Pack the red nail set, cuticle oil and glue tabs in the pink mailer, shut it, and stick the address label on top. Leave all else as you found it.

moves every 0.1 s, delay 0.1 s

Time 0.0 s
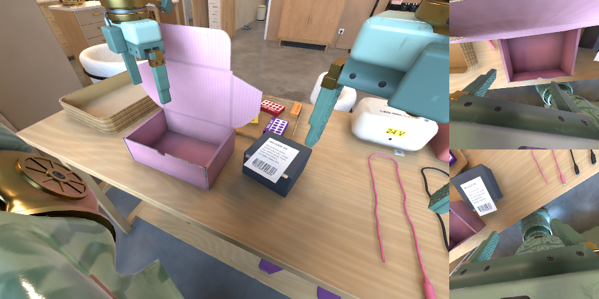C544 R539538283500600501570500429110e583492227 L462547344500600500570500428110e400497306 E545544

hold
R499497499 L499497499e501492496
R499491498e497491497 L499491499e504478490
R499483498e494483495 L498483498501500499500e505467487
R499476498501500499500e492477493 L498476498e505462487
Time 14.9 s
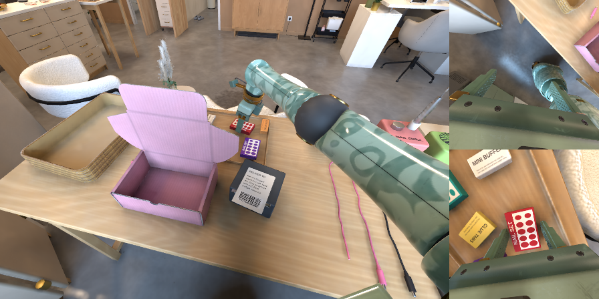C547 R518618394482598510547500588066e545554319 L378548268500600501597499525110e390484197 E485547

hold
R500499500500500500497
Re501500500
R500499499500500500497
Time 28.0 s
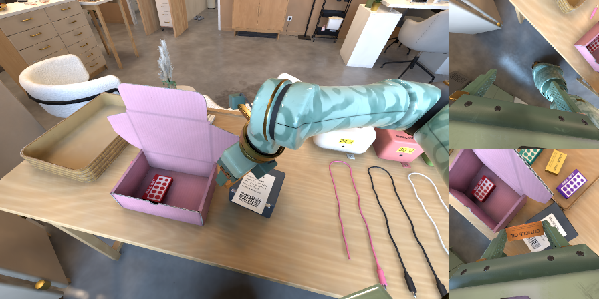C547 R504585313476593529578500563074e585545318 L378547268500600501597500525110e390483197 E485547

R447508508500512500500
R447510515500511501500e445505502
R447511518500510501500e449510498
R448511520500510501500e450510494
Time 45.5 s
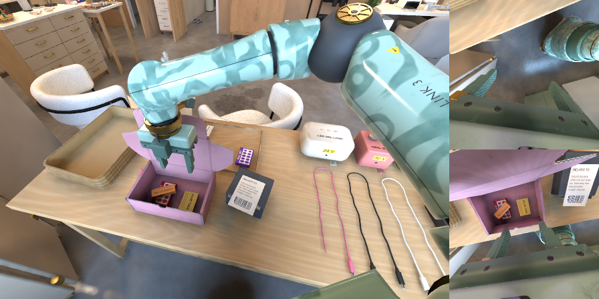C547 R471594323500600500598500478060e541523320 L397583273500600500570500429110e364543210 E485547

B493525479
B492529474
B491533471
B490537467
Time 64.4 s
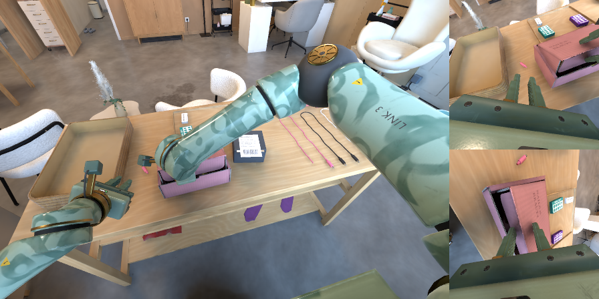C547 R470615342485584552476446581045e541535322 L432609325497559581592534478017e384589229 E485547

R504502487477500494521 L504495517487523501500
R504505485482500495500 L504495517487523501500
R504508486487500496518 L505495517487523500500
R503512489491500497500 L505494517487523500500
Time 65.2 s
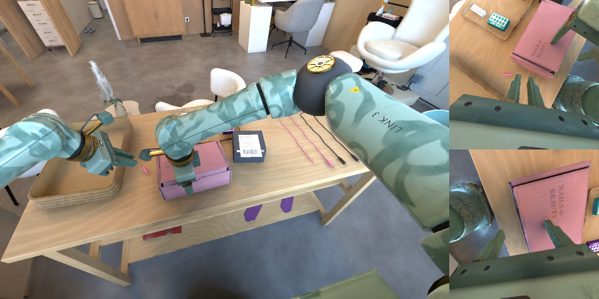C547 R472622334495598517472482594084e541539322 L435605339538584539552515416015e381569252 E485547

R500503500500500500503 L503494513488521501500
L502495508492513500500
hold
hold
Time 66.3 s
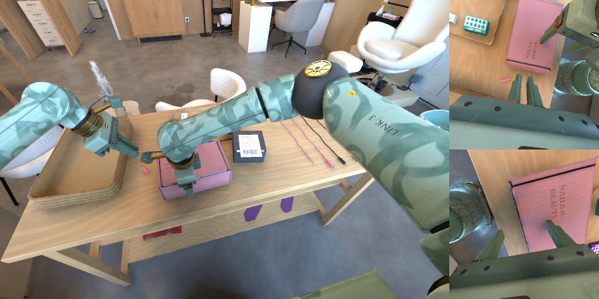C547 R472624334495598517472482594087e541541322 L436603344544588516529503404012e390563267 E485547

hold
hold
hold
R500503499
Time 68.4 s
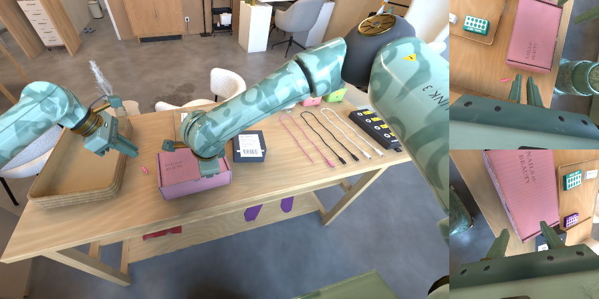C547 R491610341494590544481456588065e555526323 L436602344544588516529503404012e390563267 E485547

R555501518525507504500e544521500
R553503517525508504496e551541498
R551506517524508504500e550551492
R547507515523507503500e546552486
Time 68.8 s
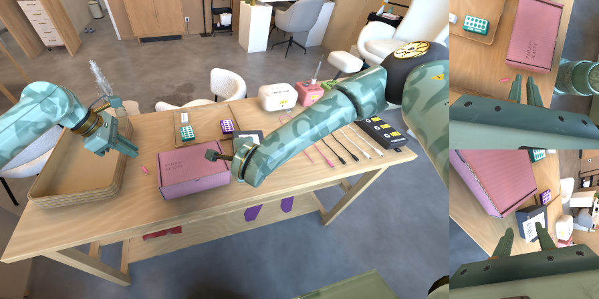C547 R515611349495567574494426567046e575534322 L436603344544588516529503404012e390563267 E485547

R530505509515505501500e529533489
R511501503506502500500e509513495
hold
hold
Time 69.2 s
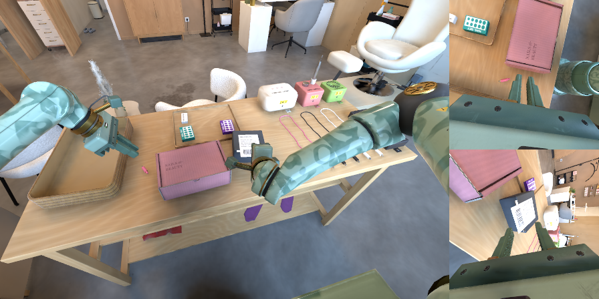C547 R525613352498553585499415553046e587548318 L436603344544588516529503404012e390563267 E485547

R501506507
R501512515500499500500
R500514517e500506499
R499512517500499500500e502510498
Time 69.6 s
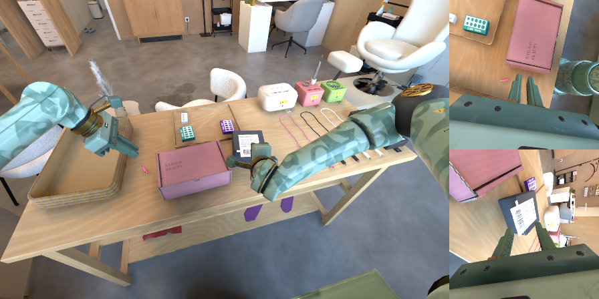C547 R525616357498553585499415553046e587549318 L436603344544588516529503404012e390563267 E485547

R500509516
R500506515
R500503509
R500501504
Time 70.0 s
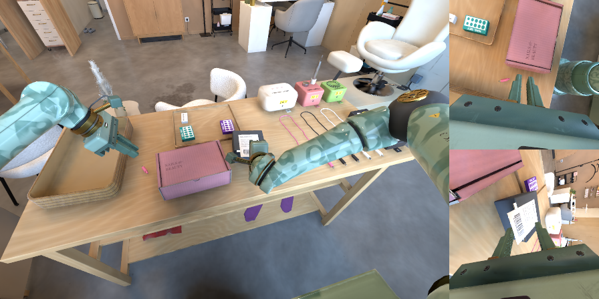C547 R525620363498553585498415553046e587551318 L436602344544588516529503404012e389563267 E485547

R500501504500500500460
R500501504500500500460
R500501504501500500460
R499500502501500501487
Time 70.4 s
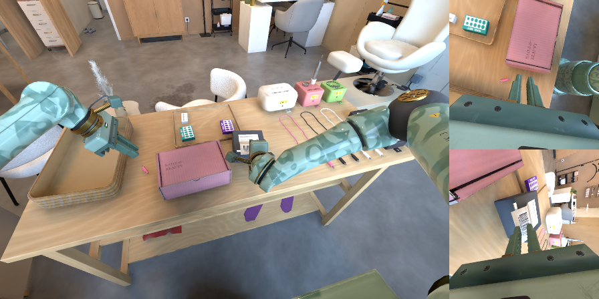C547 R525620364498554584498416553000e587551318 L436603344544588516529503404012e390563267 E485547

hold
hold
hold
hold
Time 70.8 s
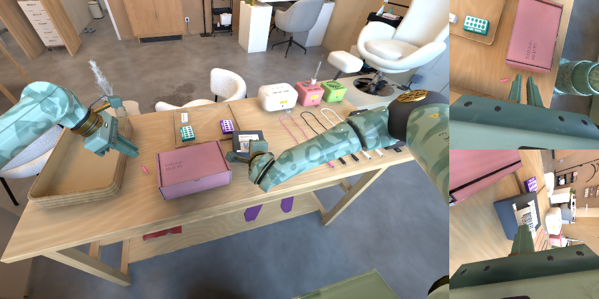C547 R525620364498553585499415553000e587551318 L436603344544588516529503404012e390563267 E485547

R500489501
R500478502
R501473502
R501473503e507483499
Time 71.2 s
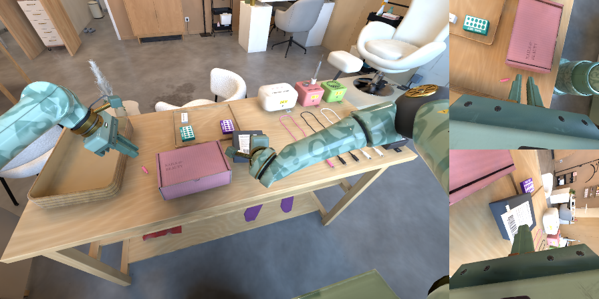C547 R525614364498553585499415553000e588549318 L436603344544588516529503404012e390563267 E485547

R500471504e506482499
R498469503e505482499
R488471499500498499500e497484502
R475476494500496499500e486487506
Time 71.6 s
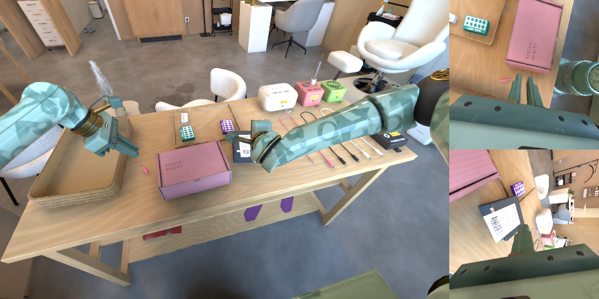C547 R524602366497553585499415553000e591542317 L436603344544588516529503404012e390563267 E485547

R462487489500494500500e473494510
R453496485501493500500
R449500483500492500500
R448500482500492501500
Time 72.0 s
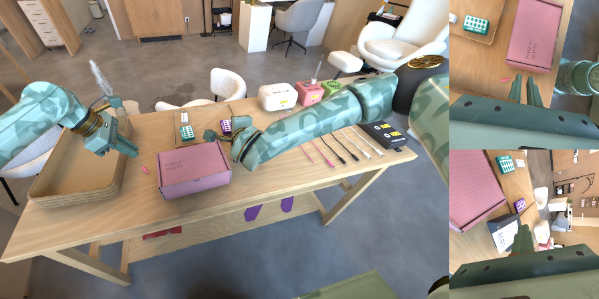C547 R507597360490553584493415553000e581539321 L436602344544588516529503404012e390563267 E485547

R450500483500492501500e460504505
R450501482500492500500e458503503
R449501482500491500500e459503501
R453501483500492500500e462504499
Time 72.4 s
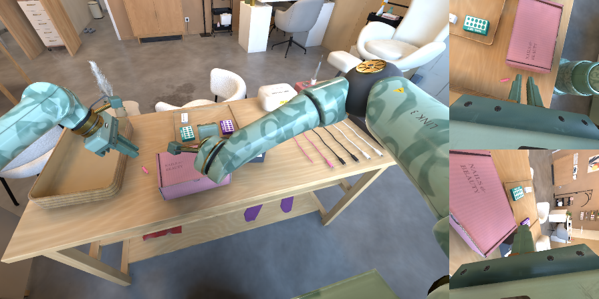C547 R484598353480553582487415551000e563541324 L436603344544588516529503404012e390563267 E485547

R471500490500495500500
R491499496
hold
hold
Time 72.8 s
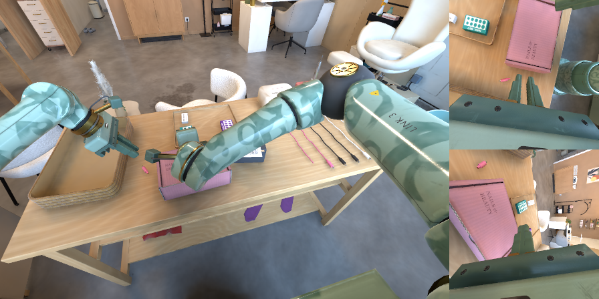C547 R474598350475553581484415551000e552542324 L436603344544588516529503404012e390563267 E485547

hold
hold
R526502502500504501517
R552503504500508500534
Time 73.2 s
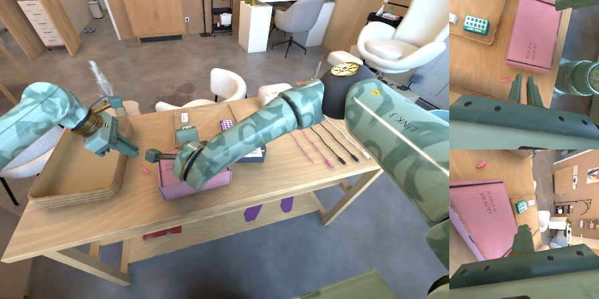C547 R475598350475553581484415551000e553542324 L436603344544588516529503404012e390563267 E485547

R563504504500510500500e543500499
R563505504500510500512e544499496
R559508504500510500500e543502494
R556513504500509500500e540506491
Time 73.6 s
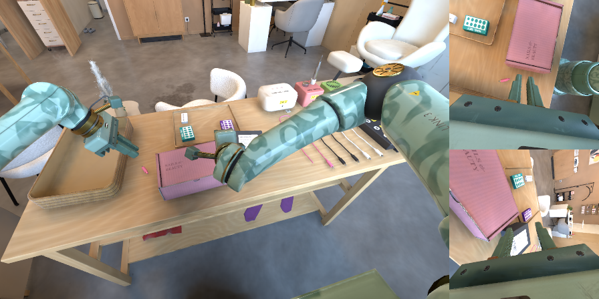C547 R501600352486553584492415552046e571543323 L436603344544588516529503404012e390563267 E485547

R552520504500509500500e535509490
R545524503500508500500e527511490
R532525501500505499500e517512493
R518521501500503499500
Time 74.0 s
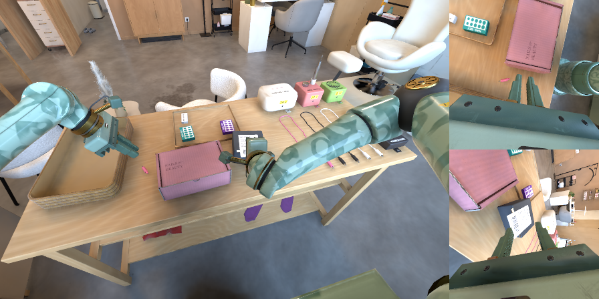C547 R522609353496553585498415553046e586546319 L436603344544588516529503404012e390563267 E485547

R508512500
hold
hold
hold
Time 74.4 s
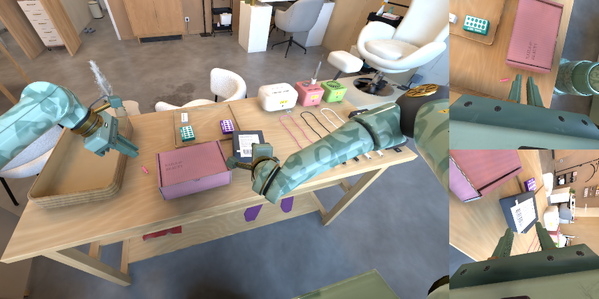C547 R525613353498553585499415553046e588549318 L436603344544588516529503404012e390563267 E485547

R499508506
R498517512
R498519514
R498516514
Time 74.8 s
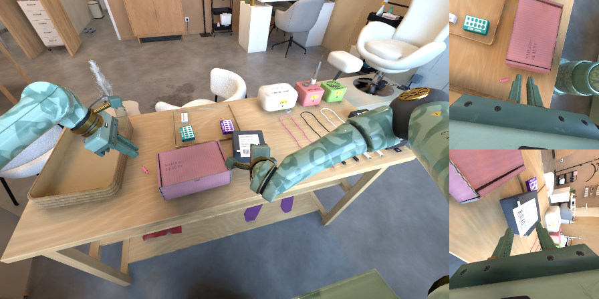C547 R525618357498553585499415553046e587550318 L436603344544588516529503404012e390563267 E485547

R499512514
R500507513e501508498
R500503508
hold
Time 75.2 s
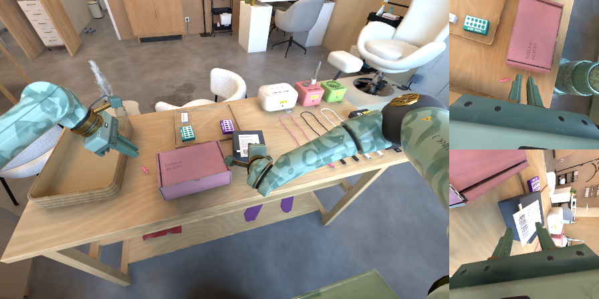C547 R525623363498553585499415553046e585553318 L436603344544588516529503404012e390563267 E485547

hold
hold
R500499501
R500499503500500500460
R500499503500500500460
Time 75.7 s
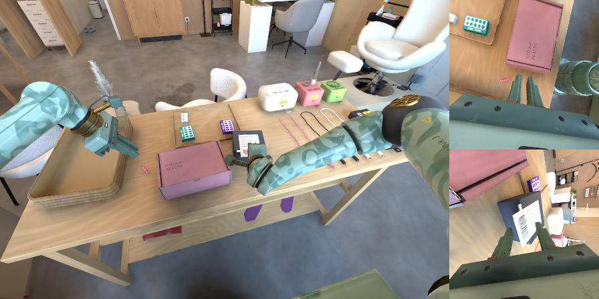C547 R525623363498553585499415553046e586554318 L436603344544588516529503404012e390563267 E485547

R500500501500500500460
R500499501501500500486
hold
hold
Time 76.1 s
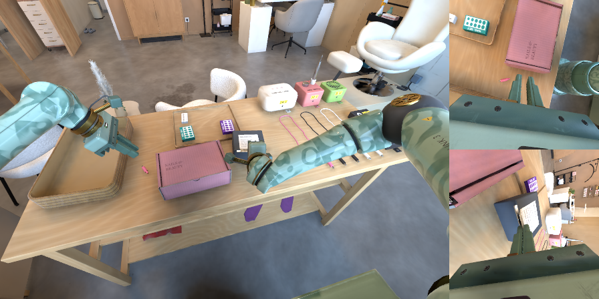C547 R524622365498552585499415552000e585553318 L436603344544588516529503404012e390563267 E485547

hold
hold
hold
R500493500
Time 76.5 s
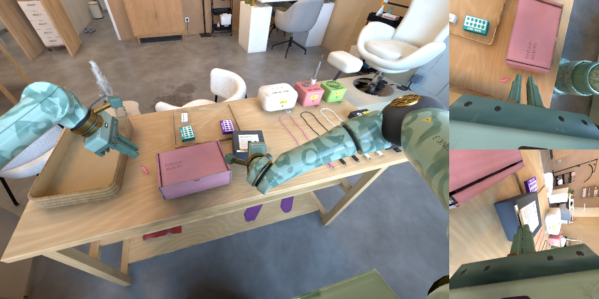C547 R524622365498551586499414551000e585554318 L436603344544588516529503404012e390563267 E485547

R500482501
R500473502
R500472502
R501470503e505480500
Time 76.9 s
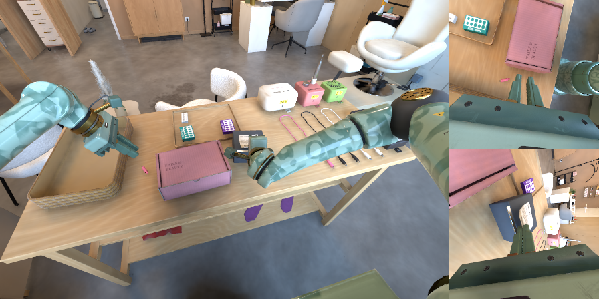C547 R524615365498553585499415553000e588550318 L436603344544588516529503404012e390563267 E485547

R499468503
R490468500500498500500
R480471496500497500500
R466482490500495500500
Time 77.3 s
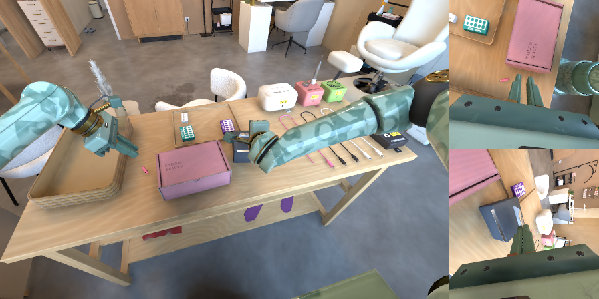C547 R523602366497553585498415553000e590542318 L436603344544588516529503404012e390563267 E485547

R454494485500493500500e466499511
R448500482500492500500e460502511
R448500481500491500500e460502509
R448499481500491500500e459505506
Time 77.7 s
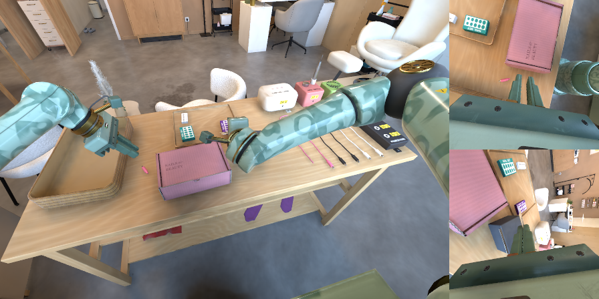C547 R505598360489553584493415553000e577541322 L436603344544588516529503404012e390563267 E485547

R448499482500492501500e460505504
R448500482500491501500e460504501
R452500483500492500500e462504499
R470499488500495500500e477502499
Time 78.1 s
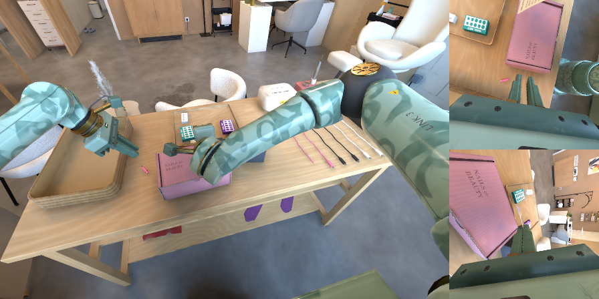C547 R482598352478553582486415551000e559543324 L436603344544588516529503404012e390563267 E485547

hold
hold
hold
hold
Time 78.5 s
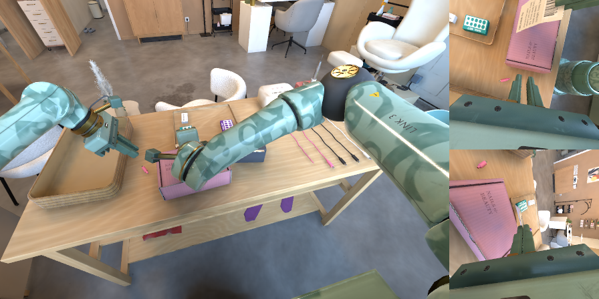C547 R474598349475553581484415551000e553543323 L436603344544588516529503404012e390563267 E485547

hold
R499514503
R499528504 L503501501
R501529496 L516507508
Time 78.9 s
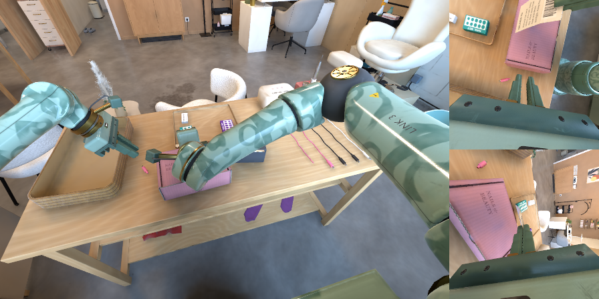C547 R474600350475553581484415551000e553545324 L436603344544588516529503404012e390563267 E485547

R504521488 L530512515
R505518486e498511498 L538514519
R504517488 L538515519
R503517491 L537515519500500500500
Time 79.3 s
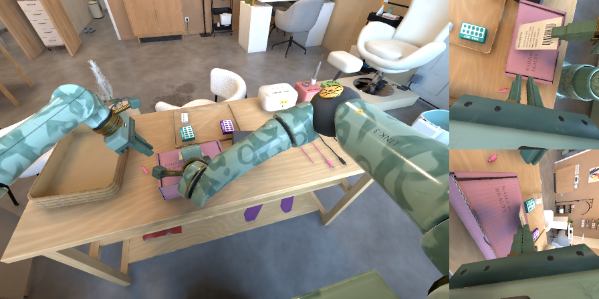C547 R475611347475553581484415551000e551552322 L447607350545588516529502404012e398566273 E485547

R502516493 L537515518
R502515495 L537514516500500501500
R502513496 L535514513
R501508497 L532514510
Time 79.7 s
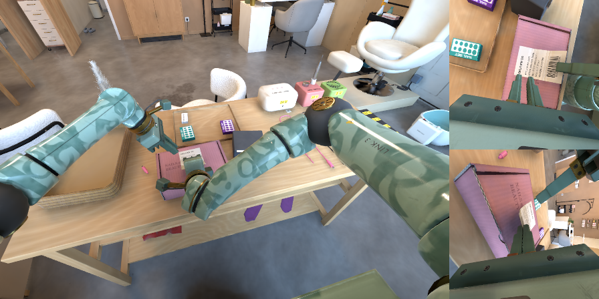C547 R476618344475553581484415551000e551557321 L463614358545588515529501404012e414567282 E485547

L528515507
L517516504
L505515502
L500509500
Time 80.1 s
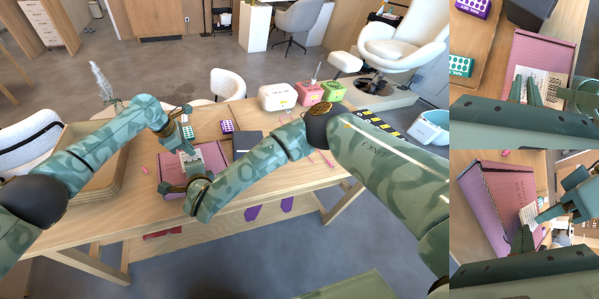C547 R476620343475553581484415551000e550559321 L474621361544589515529501404012e425568285 E485547

L500507499500500500500
hold
L500506499
hold
